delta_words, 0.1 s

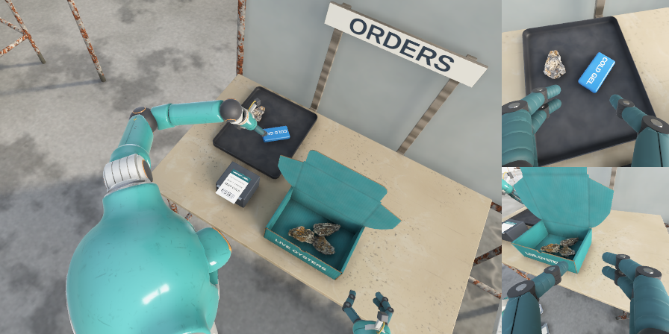R 366 1027 193, 15 50 85, 98 0 -18, 50, tips 0 -34 145, 12 33 147, -12 33 147. L 80 1119 826, 40 84 37, 68 0 -73, 72, tips 0 45 145, 12 -44 146, -12 -44 146. Base. Camera 2031, 5 86 50, 100 -5 0

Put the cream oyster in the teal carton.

R right 0 tipaway 0 open 1t500500500i500501500m500501500 L down 16 away 59 tipaway 4 ccw 9 open 1t500500500i500500500m500500500 B500500500
